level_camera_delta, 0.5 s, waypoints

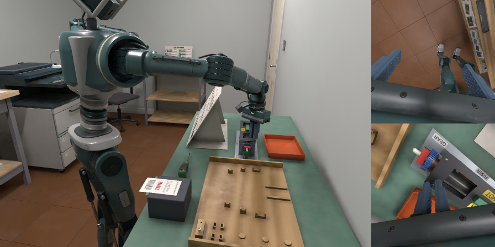R 287 435 1004, 0 100 0, -60 0 80, 8. L -296 262 1514, 0 100 0, 62 0 -78, 110. Base. Camera 532, 0 35 94, 100 1 0

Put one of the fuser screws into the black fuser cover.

R500505500500500500492 L500500500 B500500500
